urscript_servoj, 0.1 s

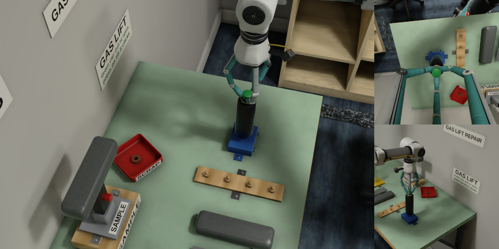R joints 125 24 -119 77 -60 83 125, 599 -66 212, 0 0 -100, -15 99 0, 17, tips 0 -15 199, 12 7 199, -14 8 199. Torso joints 294. Camera -22 435 1160, 53 -27 -80, -50 -87 -3
servoj([2.1849, 0.4231, -2.0737, 1.3424, -1.0461, 1.4491, 2.1835])
rq_move(231)
set_thumb([0.000, -0.015, 0.199])
set_index([0.012, 0.007, 0.199])
set_middle([-0.014, 0.008, 0.199])
set_torso([0.294])

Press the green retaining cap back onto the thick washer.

rq_move(252)
set_thumb([0.000, -0.011, 0.198])
set_index([0.006, 0.003, 0.197])
set_middle([-0.008, 0.005, 0.197])
